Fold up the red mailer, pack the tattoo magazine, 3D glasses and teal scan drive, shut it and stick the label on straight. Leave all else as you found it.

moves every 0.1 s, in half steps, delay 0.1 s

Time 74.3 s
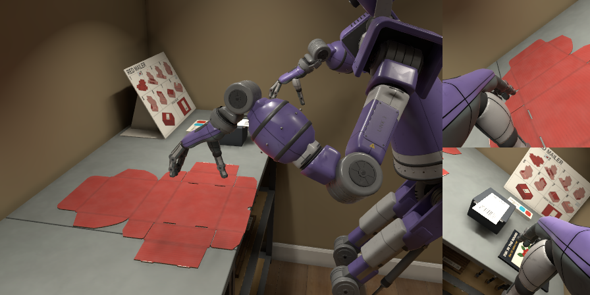C523 R564619643500600500402500521096t515488623i521606624m504606625r487607622e659587655 L489616479500600500598500479096t515512623i521394624m504394625r487393622e571606448

hold
B500501500
B500504499
B499509497
B499513496
B499517495
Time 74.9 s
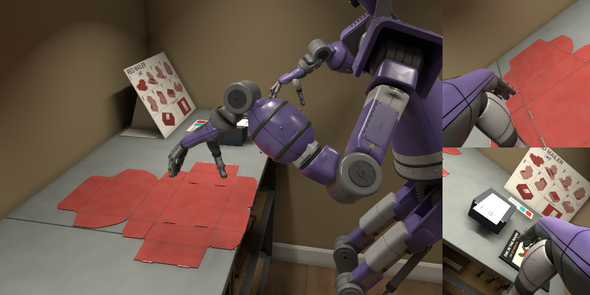C523 R564619641500600500402500521096t515488623i521606624m504606625r487607622e659587652 L488616478500600500598500479096t515512623i521394624m504394625r487393622e570606445

B499521494
B499525492
B499528491
B498531491
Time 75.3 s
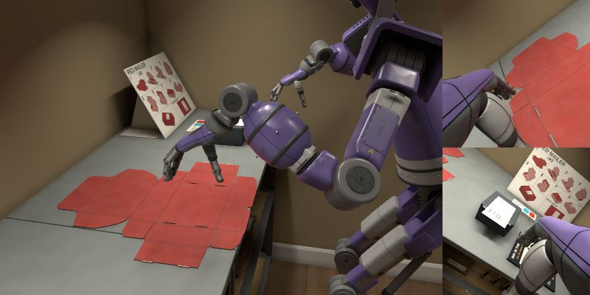C523 R564619633500600500403500523096t515488623i521606624m504606625r487607622e660587641 L485616471500600500597500477096t515512623i521394624m504394625r487393622e566606436

B498533490
B498535489
B498537488
B498537489
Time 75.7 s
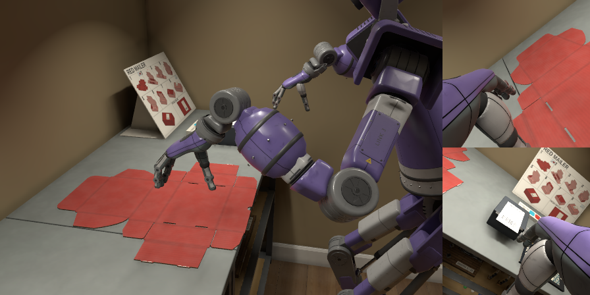C523 R565619622500600500403500526096t515488623i521606624m504606625r487607622e661587629 L481616463500600500597500474096t515512623i521394624m504394625r487393622e562606427

B498539488
B498539488
B498539488
B498537489
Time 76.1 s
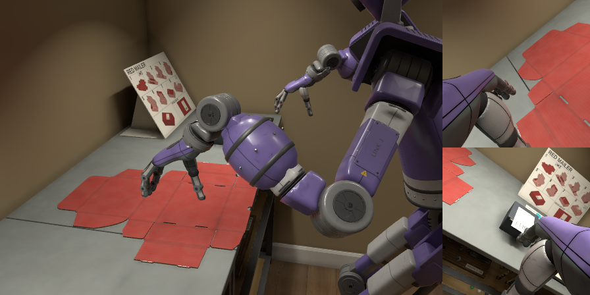C523 R565619606500600500404500530096t515488623i521606624m504606625r487607622e661587608 L475616450500600500596500470096t515512623i521394624m504394625r487393622e553606410

B498536489
B498533490
B498531491
B499528491
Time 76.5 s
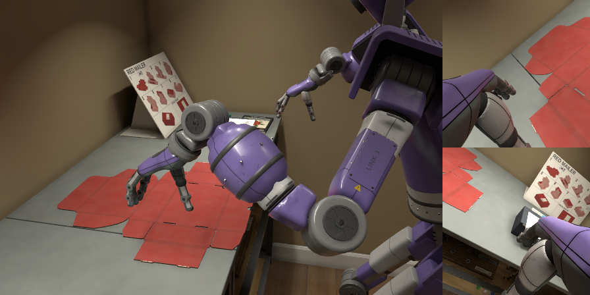C523 R565619593500600500405500533096t515488623i521606624m504606625r487607622e661587592 L470616440500600500595500467096t515512623i521394624m504394625r487393622e547606398

B499526492
B499522493
B499519494
B499515495
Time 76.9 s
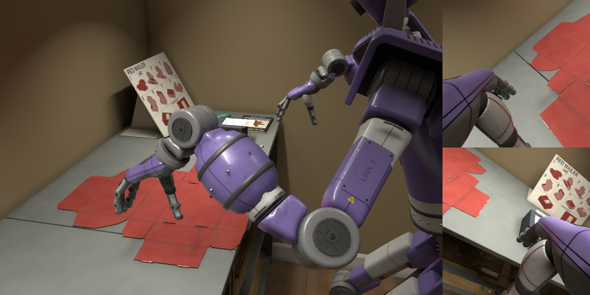C523 R564619584500600500406500535096t515488623i521606624m504606625r487607622e660587582 L466616433500600500594500465096t515512623i521394624m504394625r487393622e542606390

B499510497
B499506499
hold
hold
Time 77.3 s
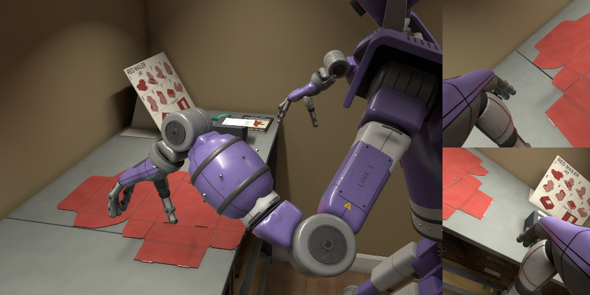C523 R564619581500600500407500536096t515488623i521606624m504606625r487607622e660587578 L465616431500600500593500464096t515512623i521394624m504394625r487393622e541606387

hold
hold
hold
Lt501500500i500499500
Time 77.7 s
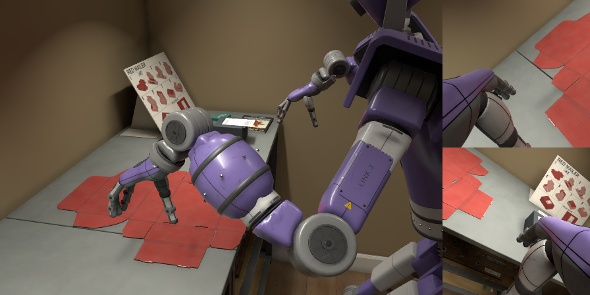C523 R564619581500600500407500535096t515488623i521606624m504606625r487607622e660587579 L465616431500600500593500465096t515512623i521394624m504394625r487393622e541606387

Lt524485503i501491496m500495499r500499500
Lt552455494i502480490m500483497r499490497
Lt556427475i505465476m500470490r498480491
Lt526414457i505469475m500464481r496475486
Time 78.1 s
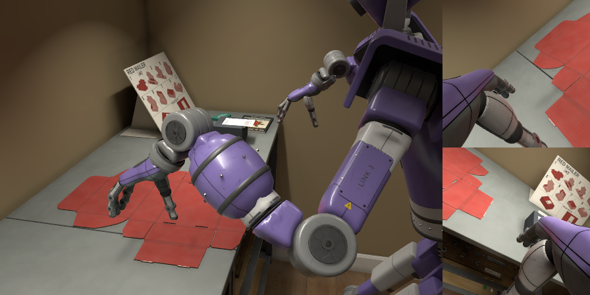C523 R564619581500600500407500535096t515488623i521606624m504606625r487607622e660587578 L465616431500600500593500465088t557483622i523381618m504381623r487386620e541606387

Lt492429459i503484485m501473482r496475482
Lt480459475i501495494
Lt484483491i500498497m500495494r499492492
Lt490494498i500499499r500497496
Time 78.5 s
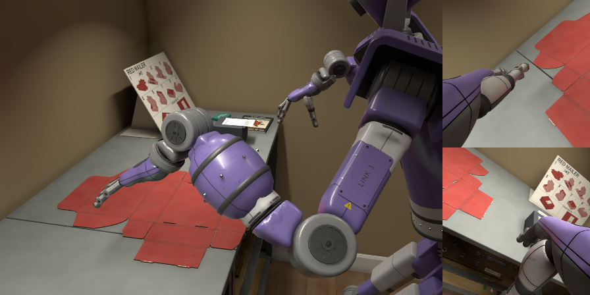C523 R564619581500600500407500535096t515488623i521606624m504606625r487607622e660587578 L465616431500600500593500465033t563400576i526357598m505348604r483358601e541606387

Rt502501500i500501500 Lt495497499
Rt524515503i501509496m500505499r500501500 Lm500499500
Rt552545494i502520490m500517497r499510496 Li500499499r500499499
Rt556573475i505535476m500530490r498521491 Lt501500500
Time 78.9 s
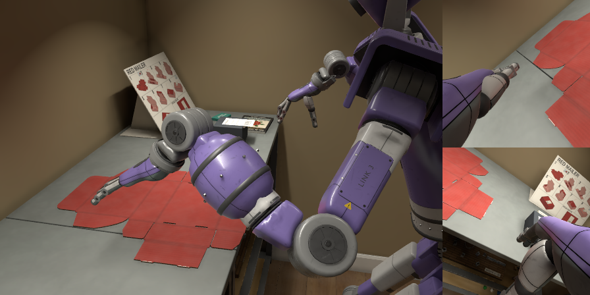C523 R564619581500600500407500536096t532497625i522610623m504610625r487608621e660587578 L465616431500600500593500465030t556396575i527356597m504346601r483356598e541606387

Rt526586457i505531475m500536481r496525487
Rt491571459i503516485m501527482r496524483 Lt499500500
Ri501505494m501513489 Lt497499500
Rt483516492i500502497m500505495r499510490 Lt496498500
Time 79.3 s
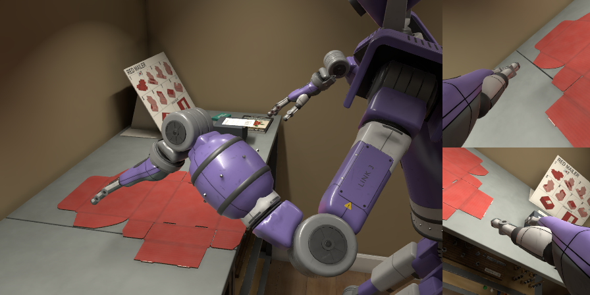C523 R564619581500600500407500536038t570594579i526643598m504650605r483638604e660587578 L465616431500600500593500465031t557397575i527355595m504347602r483355597e541606387

Rt490506498i500501499 Lt499499500
hold
L503502501500508500500t499500500
Rt499501499i500501499 L505506502499524498500t501500500e503488483
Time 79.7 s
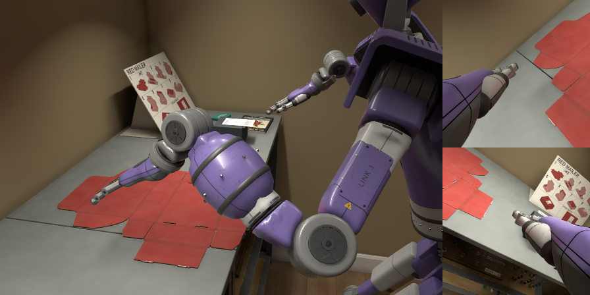C523 R564619581500600500407500535030t556603575i527644597m504653602r482645598e660587578 L465616431500600500593500464030t555396574i527355595m504347602r483355597e541606387

L508508503499540498500e504474470
L512506503501550502500e507466462
L514502502504554505500e510460458
L513496500509552505500e508458459
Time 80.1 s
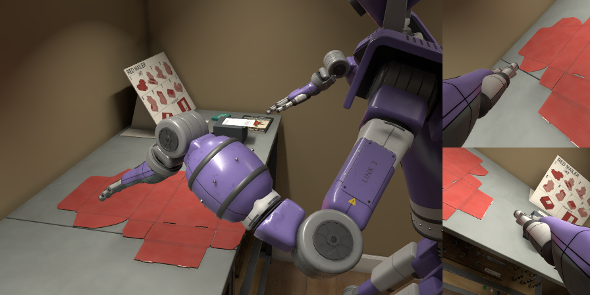C523 R564619581500600500407500535030t556604574i527645595m504653602r483645597e660587578 L467618432500600500578500437030t556396574i527355595m504347602r483355597e542599380

L508492498510544507500e507460466
L504492498510530507500e506470475
L501492497507516506500e504482485
Le501492493
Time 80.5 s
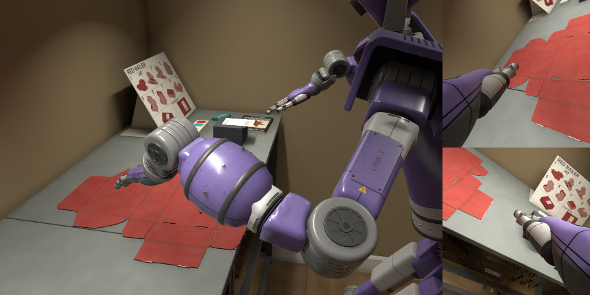C523 R564619581500600500407500535030t556604574i527645595m504653602r483645597e660587578 L468616432495600506557508418030t556396574i527355595m504347602r483355597e544592374

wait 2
L500500500500500500500
hold
R498500501
R497504503
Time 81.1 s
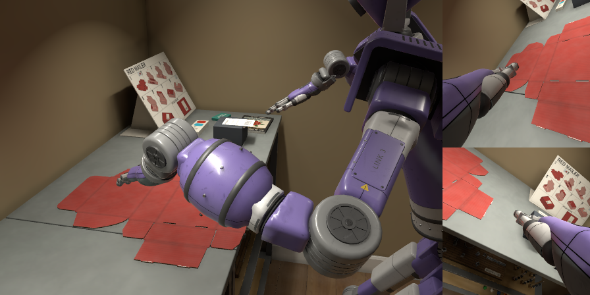C523 R564619581500600500407500535030t556604574i527645595m504653602r483645597e660587579 L468616432495600507556509417030t556396574i527355595m504347602r483355597e544592374

R493506510497498499500e493512499
R489510514496496500500e486522498
R483512516496496500500e482526499
R479516516496494500500e476530500
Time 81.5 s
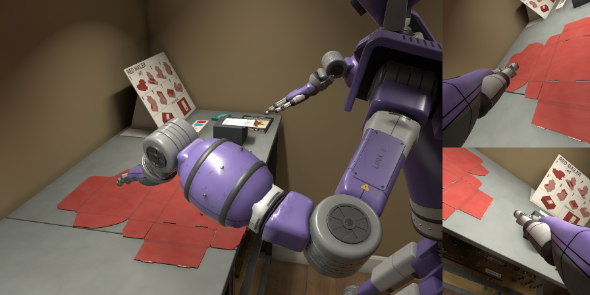C523 R562621583500600498406501534030t556604574i527645595m504653602r483645597e657591579 L468616432495600507556509417030t556396574i527355595m504347602r483355597e544592374

R473518519494492501500e469532499
R466522518494490501500e462536500
R459522516494486501500e454538501
R453522513492482502500e446538503
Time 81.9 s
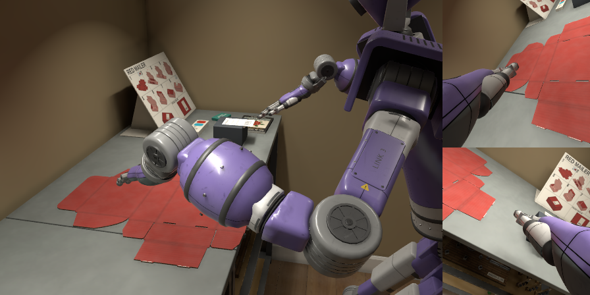C523 R556625587501600494404503527030t556604574i527645595m504653602r483645597e649598579 L468616432495600507556509417030t556396574i527355595m504347602r483355597e544592374

R445520510493480503500e440534503
R438518504494478505500e434532504
R429514499494474505500e426528505
R428508496494472507500e422520507
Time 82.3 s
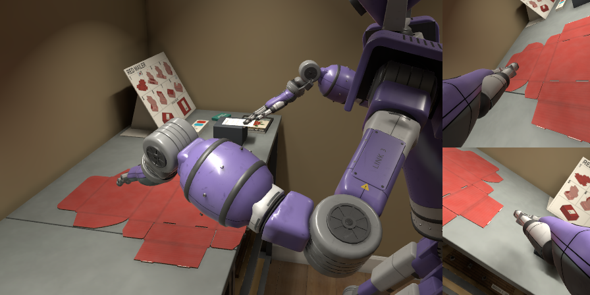C523 R544629588501599488401502511030t556604574i527645595m504653602r483645597e634605580 L468616432495600507556509417030t556396574i527355595m504347602r483355597e544592374

R422502492497468508500e416514508
R422496487499468507500e416506508
R418490485502466508500e414496509
R420484484502466510500e416488508
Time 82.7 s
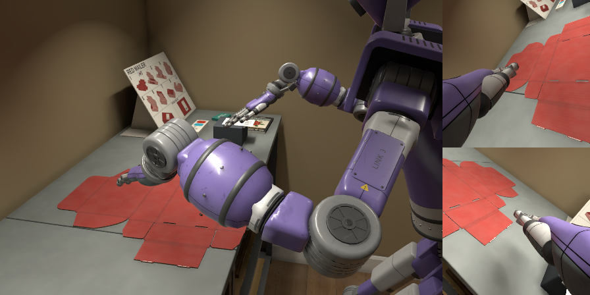C523 R529629586500599486400498490030t556604574i527645595m504653602r483645597e620606582 L468616432495600507556509417030t556396574i527355595m504347602r483355597e544592374

R424478484504468509500e419484506
R429474484506470508500e426478505
R434470486506472508500e430472506
R442468489508474507500e441470505
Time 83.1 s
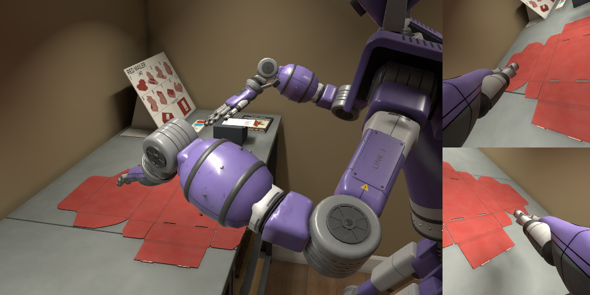C523 R510624583497599489407493464030t556604574i527645595m504653602r483645597e599601583 L468616432495600507556509417030t556396574i527355595m504347602r483355597e544592374

R453472488508478507500e451474503
R460472490507482506500e457474502
R469478494506486504500e468478502
R477482497504488505500e474482501
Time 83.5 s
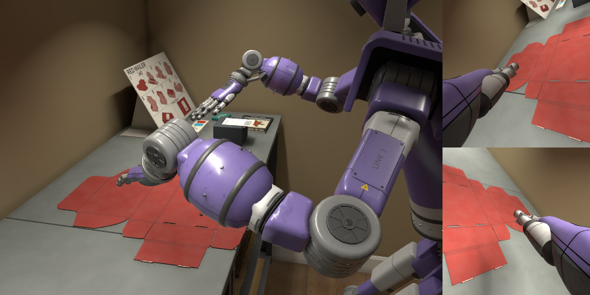C523 R501619581495600493414492450030t556604574i527645595m504653602r483645597e591596584 L468616432495600507556509417030t556396574i527355595m504347602r483355597e544592374

R484486499503492503500e482488499
R490492498e492492502
R497498499501498502500e498498501
hold
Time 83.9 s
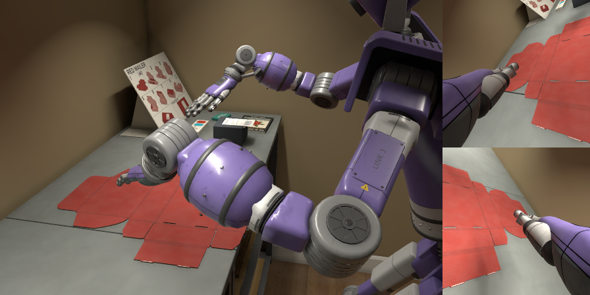C523 R497616580493600495417492445030t556604574i527645595m504653602r483645597e587593584 L468616432495600507556509417030t556396574i527355595m504347602r483355597e544592374

R500500500
hold
R500504500 L500504500
R500514500e499516498 L500514500e499508498
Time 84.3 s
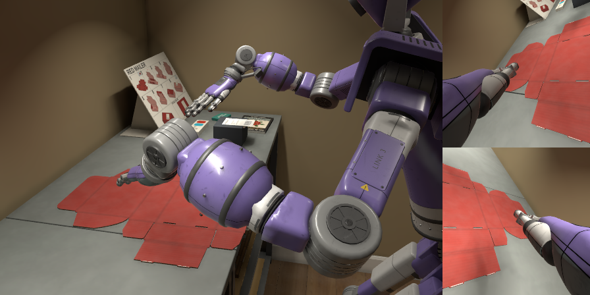C523 R497616580493600495418491444030t556604574i527645595m504653602r483645597e587593584 L468616432495600507556509417030t556396574i527355595m504347602r483355597e544592374

R502532499499500498500e497536499 L500530500499500498500e498520495
R502546499e496550502 L502544499e498530492
R500552500e498556501 L500552500e501538493
R500550500e498552501 L500550500e502538495
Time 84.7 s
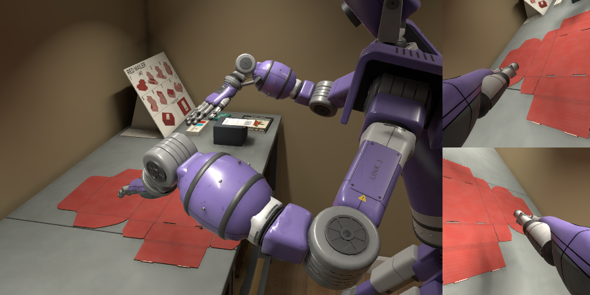C523 R498626580494600495417492444030t556604574i527645595m504653602r483645597e587603584 L468625431496600507556508417030t556396574i527355595m504347602r483355597e544598372

R500546500e498548501 L500546500e500536496
R498538501e498544501 L500538500e500534496
R498536501e498542501 L500536500e498532496
R500536500e499542503 L500536500e498532496
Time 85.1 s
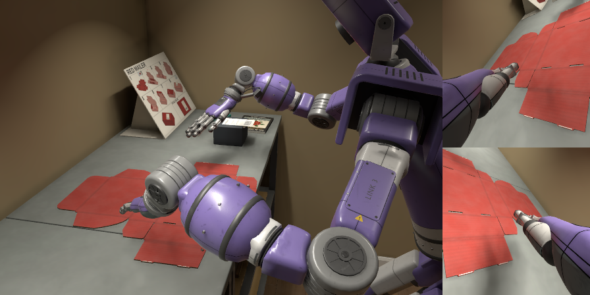C523 R498635580493600495417491444030t556604574i527645595m504653602r483645597e586613584 L468635431496600507556508417030t556396574i527355595m504347602r483355597e544606371

R500536500e499542503 L498538501e500532496
R500530500e499540503 L498532501e499528494
R500518500501500502500e497532503 L500518500501500502500e498520495
Le500508496
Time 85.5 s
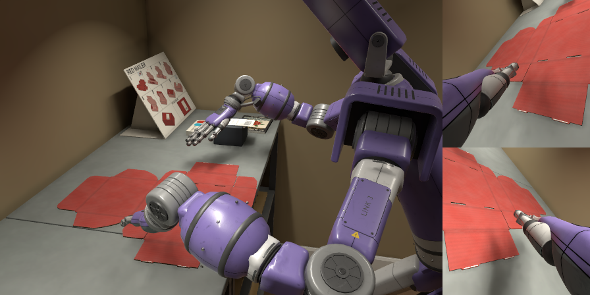C523 R498641580493600495417491444030t556604574i527645595m504653602r483645597e586621584 L468641431495600507556508417030t556396574i527355595m504347602r483355597e543612370

R500500500
hold
hold
hold
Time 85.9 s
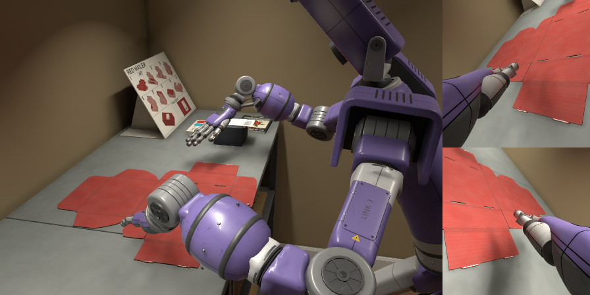C523 R498641580492600495417491444030t556604574i527645595m504653602r483645597e586622585 L468641432495600507556509417030t556396574i527355595m504347602r483355597e544612370

R498546496 L499546498
R496588495 L498588495
R498590495501500497500 L498592496
R501568497 L501570497
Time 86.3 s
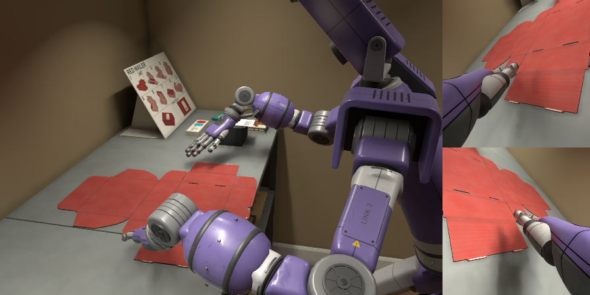C523 R497654580493600495417492444030t556604574i527645595m504653602r483645597e588626582 L468655431495600507556509417030t556396574i527355595m504347602r483355597e546617372

R512542497 L512542497500500500500
R523524496 L523522496
R541512492500502500500m501499501 L537512494
R556508488i501498502 L550508488499502498500i501502502
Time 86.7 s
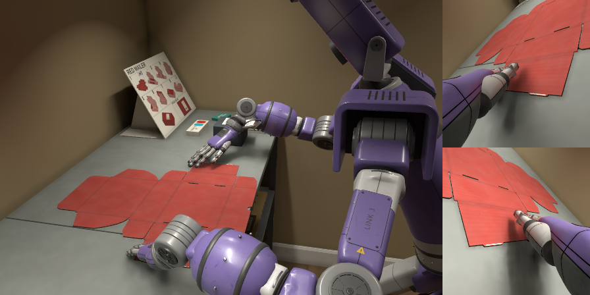C523 R501660579492600495417491445032t556604574i526646594m503656598r482646597e593630581 L472660430494600508556510418032t556396574i526354594m503344598r483355597e551619371

R570506485i501498502m502497504 L561504485i501502502m502504504
R579504481501500497500i501499501m502496505 L569504484498504496500i501501501m502504505r500501501
R584504481501502497500i500497503m503495505 L572504485i500503503m502504505
R582504482m503495506 L570504485497504497500m502505505
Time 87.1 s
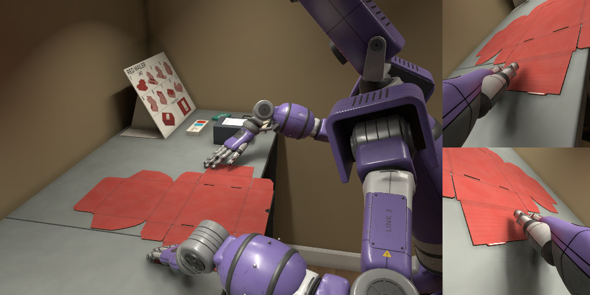C523 R517660575491599495416490446031t556604574i527645595m503656599r482646597e611631583 L485660427494599509555511417032t556396574i527355595m503344599r482355597e564619366

R568504484500500496500i500497504m503495506 L558504487i500504504m503504505
R548504489i499497503 L542506490m503505505
R526506495i499497503m502494506 L522506494m503505506
Ri499497503m502494506 Li499503504m502506506
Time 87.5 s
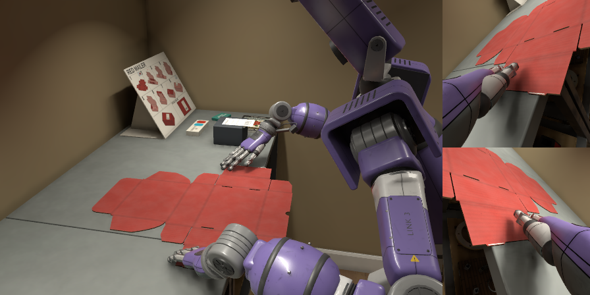C523 R527660573491599495416490447030t556604574i527644596m504655600r483645597e621629584 L494660425494599509554511416031t556396574i528356596m504345600r482355597e572620366

R504506498i499497504 L504506500i499504504m502506506
Ri499496504m502494507 Lm502506507
R500502500i499497504 L507502501497504497500i499504504
R479480503500498496500 L519486509501512497500i499504505m503506507
R455460507497498499500i499497503 L538470520504522498500
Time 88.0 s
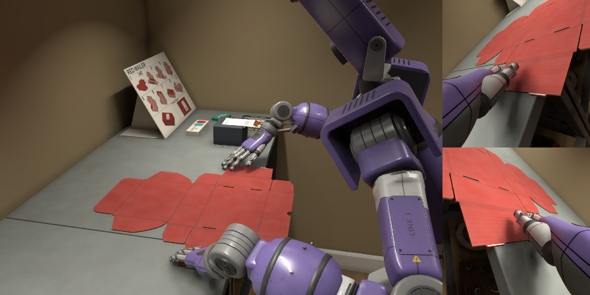C523 R527659573491599494416490447029t556604574i527643598m504653602r483645597e620629584 L495659425494599509553511416029t556396574i527358597m504347602r482355597e574620366

R427468509495498502500i499500500 L555476530509530500500i500499500
R410492510493496503500i500502497m499503497 L566494534512534503500i500497497m499498498
R399502511491494504500i501503497m499504495 L573504535514536502500m498496496
R399506511490494507500m499504496 L575506534514534502500m498496496
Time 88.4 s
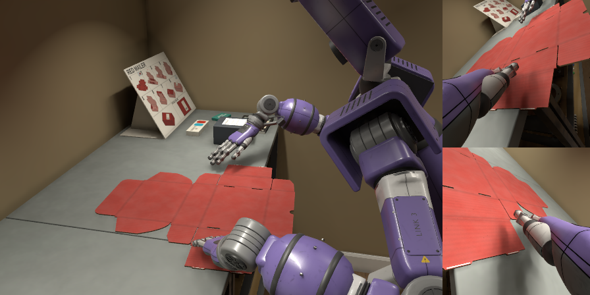C523 R510655574490599489418486445027t556604574i526642598m505651605r483645597e600629583 L508656432495598518532518407027t556396574i526358598m506350605r482355597e580621367

R403510509490494507500m499502498 L575506534514534502500i500499499
R405514508490496507500 L573506535514536502500
R403524505490494507500 L572510537514536502500
R411532499491492504500 L568514537514534502500
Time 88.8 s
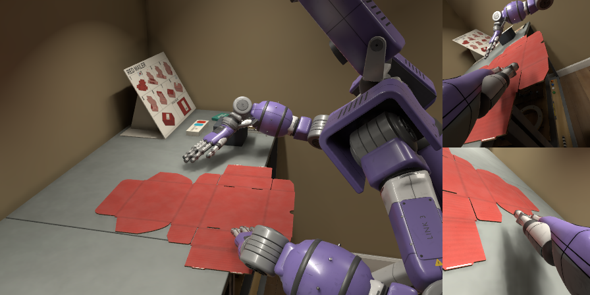C523 R489657576487597480421478443029t556604574i527644597m504653602r483645597e578626577 L524657440499596528507528404029t556396574i526356597m504347602r482355597e587624369

R445524494495494502500 L563526537512532501500
R481510498 L552536536508526498500
L530534523505514498500
L510528508
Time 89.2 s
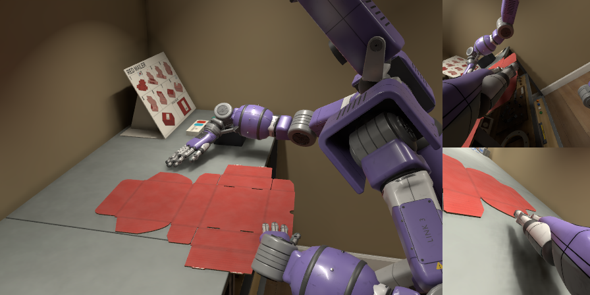C523 R480661575487596476423475441029t556604574i527644597m504653602r483645597e569622574 L536663448505593535487536407029t556396574i526356597m504347602r482355597e589626371

L500522500
R500500500 L497520499m500500499
L497520499m500500499
L500518500m500501500
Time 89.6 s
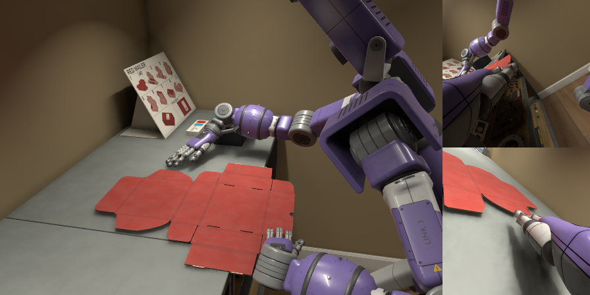C523 R480661575486596476423475441029t556604574i527644597m504653602r483645597e569622574 L537667448506593536486537408030t556396574i526356597m505346601r483355597e589627372

L500510500m500500501
R498502496498500501500
R489508476494494505500 Lr499502502
R479514455488486508500 Lr499502503
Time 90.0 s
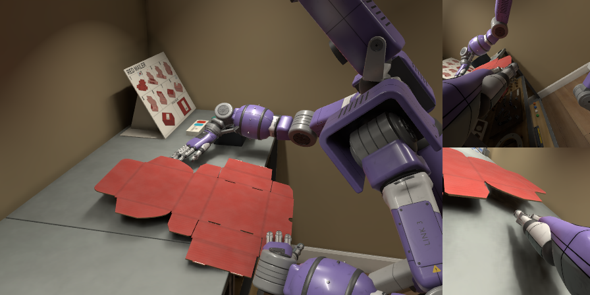C523 R479661574486596475424474441029t556604574i527644597m504653602r483645597e568623573 L536669448505593536487537408030t556396574i526356597m505346602r483354596e590628372

R474514444486484508500
R473512442488488508500 Lm500500499
R475510441491492504500
R477506440493494503500 Lm500500499r499501501
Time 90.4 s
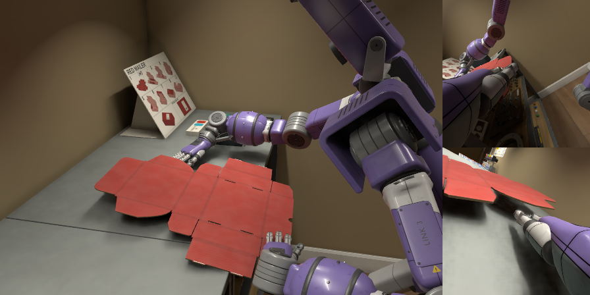C523 R474664562484592465432464437029t556604574i527644597m504653602r483645597e562622566 L536669448505593536487537408029t556396574i526356597m505347602r483354597e590628372

R484498450496496502500
R491494465498496501500 Lm500500501
R494494483 Lr499502502
hold
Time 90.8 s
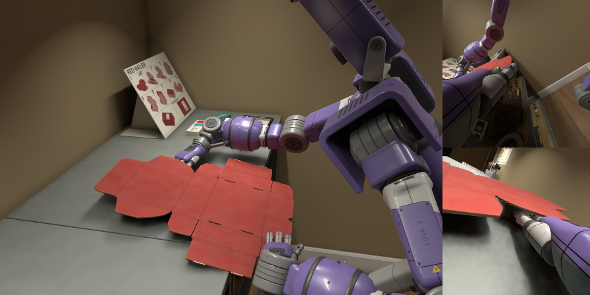C523 R471663553484591462434461436029t556604574i527644597m504653602r483645597e560623563 L537669448506593536487537408030t556396574i526356597m505346601r482354596e590628372

Lr499503503
hold
L500498500m500500499
L502486499
